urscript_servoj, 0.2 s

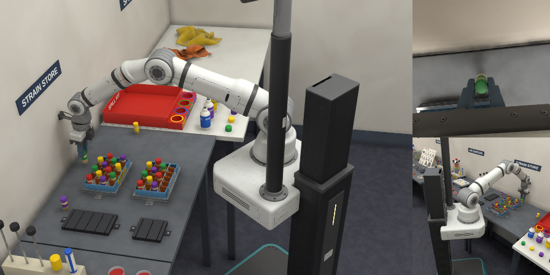R joints -35 64 60 0 48 -1, 664 423 66, 12 8 -99, 58 -81 0, 21. Torso joints 532. Base. Camera -846 1051 1190, 63 -52 -57, -66 -75 -4
servoj([-0.6111, 1.1173, 1.0473, -0.0004, 0.8317, -0.0128])
rq_move(207)
set_torso([0.532])
set_base([0.000, 0.000, 0.0000])

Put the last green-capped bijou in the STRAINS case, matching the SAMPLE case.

servoj([-0.6211, 0.9955, 1.1866, -0.0024, 0.8148, -0.0017])
rq_move(225)
set_base([0.000, 0.000, 0.0001])
